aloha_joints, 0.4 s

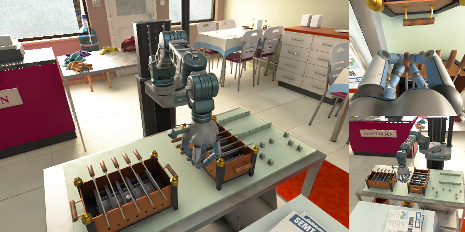R joints 43 -30 49 60 0 71 -144, 674 -221 127, 0 0 -100, -67 75 0, 19, tips 0 -19 156, 19 0 156, 0 19 157, -18 0 157. Torso joints 571. Base. Camera 1155 -561 623, -78 40 -49, 48 88 -3
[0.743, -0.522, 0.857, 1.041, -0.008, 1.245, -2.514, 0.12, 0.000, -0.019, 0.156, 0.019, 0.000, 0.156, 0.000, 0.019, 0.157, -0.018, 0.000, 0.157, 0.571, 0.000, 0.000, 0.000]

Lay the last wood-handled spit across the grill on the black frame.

[0.746, -0.525, 0.869, 1.053, -0.011, 1.221, -2.511, 0.03, 0.000, -0.005, 0.149, -0.004, 0.001, 0.142, -0.001, -0.006, 0.142, 0.007, 0.001, 0.142, 0.571, 0.000, 0.000, 0.000]
